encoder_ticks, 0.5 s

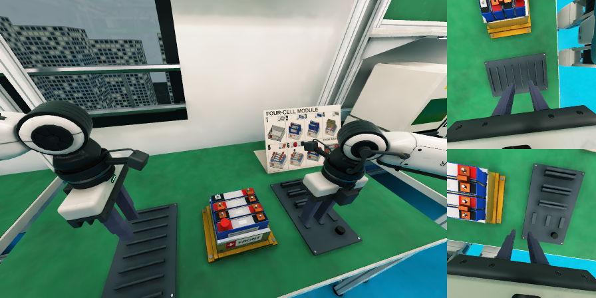R joints 98 78 -95 130 -87 91 -129, 333 -312 114, 0 1 -100, 3 -100 -1, 33. L joints 109 44 -99 118 104 -88 -16, 383 163 166, 0 0 -100, -100 -2 0, 38. Torso joints 333. Base. Camera 156 -18 519, 80 -17 -58, -21 -98 0
3161,2931,965,3530,1061,3078,579,33,3289,2551,922,3389,3235,1052,1862,38,333,0,0,2048

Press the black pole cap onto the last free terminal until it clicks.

3084,3102,941,3450,986,3013,331,33,3289,2551,922,3388,3234,1052,1862,38,333,0,0,2048
